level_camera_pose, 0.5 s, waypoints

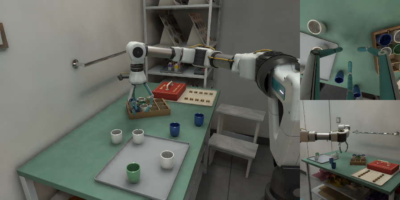R -66 443 972, 0 100 0, 55 0 83, 58, tips 0 -35 199, 30 18 199, -30 17 199. Base. Camera 548, -1 37 93, 100 3 0
R483611493500600500555500583058t500500500i500500500m500500500 B500500500

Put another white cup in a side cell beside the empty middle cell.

R484615459500600500555500583058i500501500
